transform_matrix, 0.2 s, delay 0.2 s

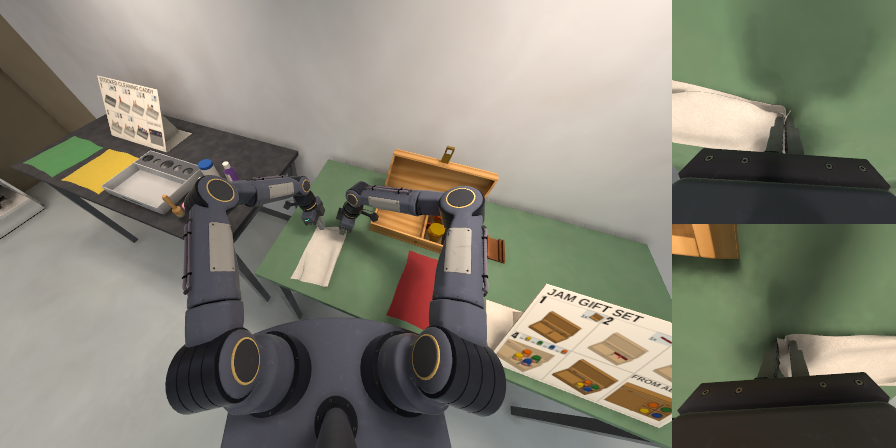R 553 -29 14, 0 21 -98, -98 21 4, 15. L 571 58 16, -12 -33 -94, 98 -21 -5, 3. Base. Head 0 55. Camera 45 0 788, 57 0 -82, 0 -100 0
right matrix: -0.212 -0.977 0.004 0.553 -0.954 0.208 0.213 -0.029 -0.209 0.041 -0.977 0.014; gripper: 0.015
left matrix: 0.180 0.976 -0.120 0.571 0.920 -0.211 -0.330 0.058 -0.347 -0.051 -0.936 0.016; gripper: 0.003
base: 0.000 0.000 0.000
head: -0.002 0.961

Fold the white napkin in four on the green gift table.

right matrix: -0.215 -0.977 -0.004 0.543 -0.954 0.209 0.215 -0.027 -0.209 0.050 -0.977 0.013; gripper: 0.000
left matrix: 0.180 0.975 -0.127 0.562 0.922 -0.212 -0.322 0.061 -0.341 -0.059 -0.938 0.013; gripper: 0.000
